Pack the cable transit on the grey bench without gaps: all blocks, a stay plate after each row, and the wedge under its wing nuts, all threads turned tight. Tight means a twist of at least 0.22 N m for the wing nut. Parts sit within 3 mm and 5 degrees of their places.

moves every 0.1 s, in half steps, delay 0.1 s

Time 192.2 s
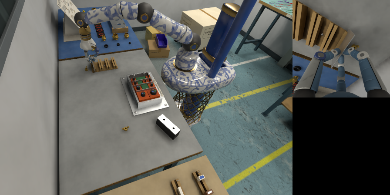C549 R424656460500600500406500466007t500490647i510506647m489506647e504582464

Rt500500499i500500499m505497500
Rt500503499i498499499m504497499
Rt500509497i494496496m506496496
Rt500513494i487492492m512492491
R500496500t500515492i483489489m516490488
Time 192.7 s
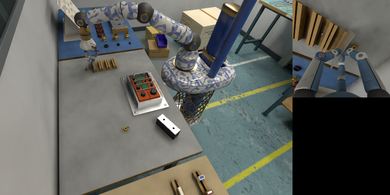C549 R424656460500600500406500466002t500490648i507505646m494505647e504582464

R500482500
R500460500t500515492
R500434500
R501416498500498500500
R518412492500480500500
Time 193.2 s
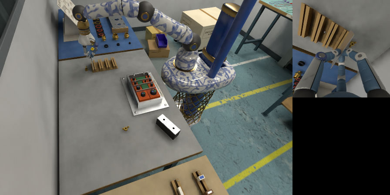C549 R424646460500600500406500466000t500491647i506504646m495505646e504580464

R536416484500460500500
R564436471500450500500
R585464462500446500500
R597484455500446500500
R601492453499444497500
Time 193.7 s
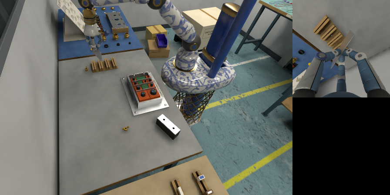C549 R439630453499600500426499432000t500491647i506504646m495505646e517563463

R600496455499444497500
R600498455499444497500
R603498454499446497500
R600498455498446499500
R598498454498446499500
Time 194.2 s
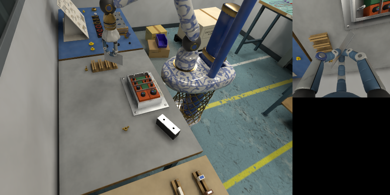C549 R466630441499600499469499405000t500491647i506504646m495505646e539547464

R598498454501446498500
R598498454501446498500
R598498454499446497500
R587502461498452499500
R570506468498460499500
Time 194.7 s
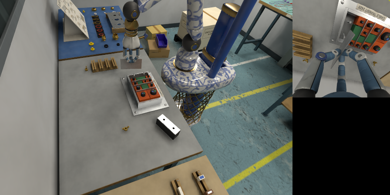C549 R492630429499600499519499402000t500491647i506504646m495505646e558539464

R544510478499474497500
R519514490
R502512496
R498508499500500500500
hold
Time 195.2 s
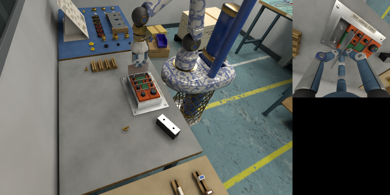C549 R500633426500600499534499406000t500491647i506504646m495505646e564538465

hold
hold
R514510503509500509500
R525520505515500518500
R526522503509502521500
R516522504500502516500
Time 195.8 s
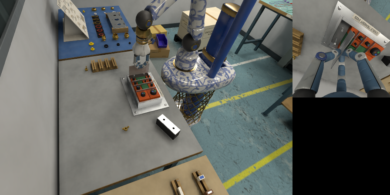C549 R503636426494600504534506406000t500491647i506504646m495505646e566538465

R509524505497500510500
R506524501
R503522499
R500518500
R504512502
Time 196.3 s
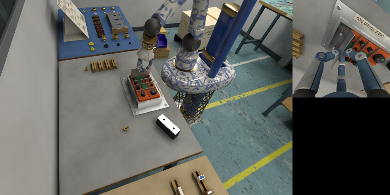C549 R505642427485599504533509406000t500491647i506504646m495505646e569537465

R508506502
R504504502502500496500
R498506499503500490500
R492508498503500486500
R490512497503500486500
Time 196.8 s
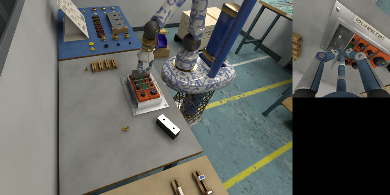C549 R506645427489599505533509406000t500491647i506504646m495505646e566538464

R492516498504500489500
R492518498502500492500
R495520497
R498522499
R500518500
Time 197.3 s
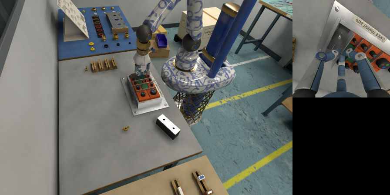C549 R504649426498600507534508406000t500491647i506504646m495505646e557540461

R500510500
R500506500
hold
R500500500
R500500500
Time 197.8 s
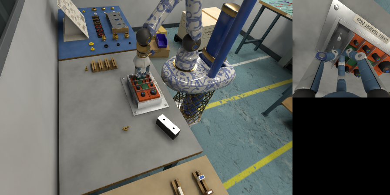C549 R504653426497600507534508406000t500491647i506504646m495505646e556540461

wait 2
Rt500508496i492495495m508495495
R500498500t500500499i499500500m501500500
Rt500499500i501500500m499500500
Rt500499500i501501500m499501500
R500498500t500499499i502501499m498501499
R500494500t500498499i502501499m498501499
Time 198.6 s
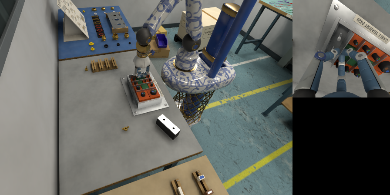C549 R504653426497600507534508406003t500489648i507505647m494505647e556540461

R500480500t500494499i504502500m495502500
R500468500t500496500i504502501m495502501
R500458500i504501501
R500458500m497501500
R500472500
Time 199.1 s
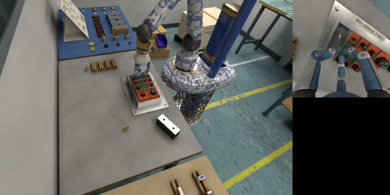C549 R504646426497600507534508406013t500484647i512508646m488508647e559539462

Rm499500500
hold
R499500502
hold
hold
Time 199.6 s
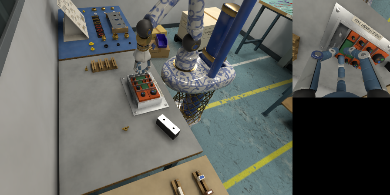C549 R504643426497600507534508406015t500484647i513507647m487508647e561539463

hold
hold
hold
hold
hold
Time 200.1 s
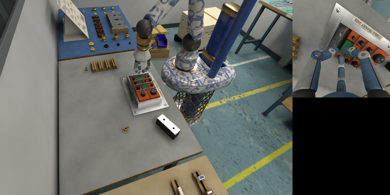C549 R504643426497600507534508406015t500484647i513507647m487508647e561539463

Ri501501500m499500500
Rt500494500i506503500m494503500
Rt500489500i510506500m490506500
Rt500484500i514508500m486508500
Rt500482500i516509500m484509500
Rt500482500i517510500m483510500
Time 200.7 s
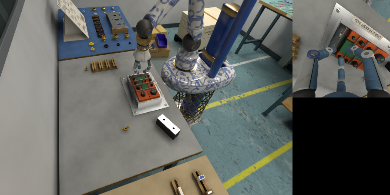C549 R504643426497600507534508406034t500474647i521512647m479512647e561539463

Rt500482500i517510500m483510500
Rt500482500i517510500m483510500
Rt500482500i517510500m483510500
Rt500481500i517510500m483510500
R502498496495500497500t500481500i517510500m483510500
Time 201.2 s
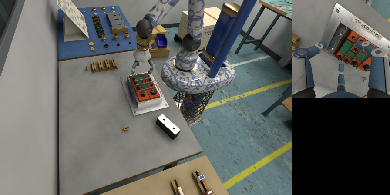C549 R504643426497600507534508406084t500449647i543525647m457525647e561539463

R504494489483500493500t500481499i517510499m483509499
R504492484472500489500t500486500i515509499m485509499
R505492482466500488500
R506492481466500488500t500493500i505503500m495503500
R506490481467500489500t500496499
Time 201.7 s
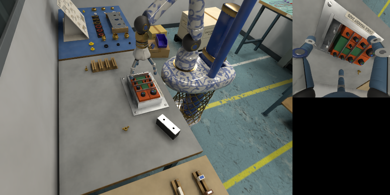C549 R505642423504599489534489407142t500421647i570540646m430540646e562539465

R505490482467500489500t500498499
R504492484470500488500
R505500487477502492500
R502514492489502496500
R501524498496500498500
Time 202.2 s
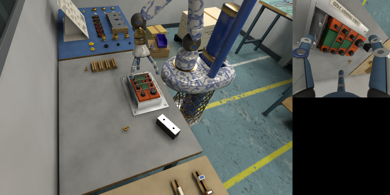C549 R507640417514592463531461413142t500418646i571541647m429541647e561539467

R500528500
R503526499
R504524493
R505520487
R506518485
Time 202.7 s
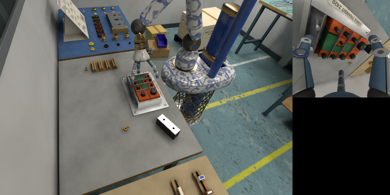C549 R507646416515591462531459414142t500418646i571541647m429541647e556540466

R504518489
R501524494
R501528498
R502528501
R502526501
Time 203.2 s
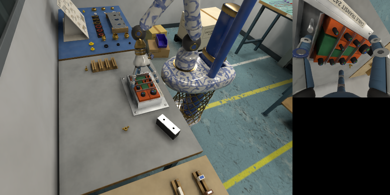C549 R508653414515591462531459414142t500418646i571541647m429541647e552541465

R500524500
R500520500
R502510496
R503502495
R502500492
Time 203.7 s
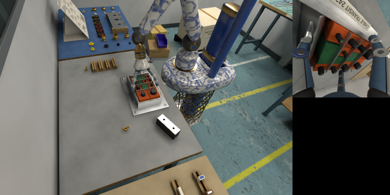C549 R508658413514591462531459414142t500418646i571541647m429541647e548543465

R502500492
R502500492
R503498495
hold
hold
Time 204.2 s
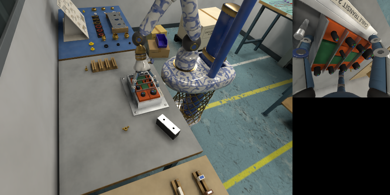C549 R509658412514591462531459414142t500418646i571541647m429541647e548543464

hold
R498500504
R498500508
R497498510
R497494510
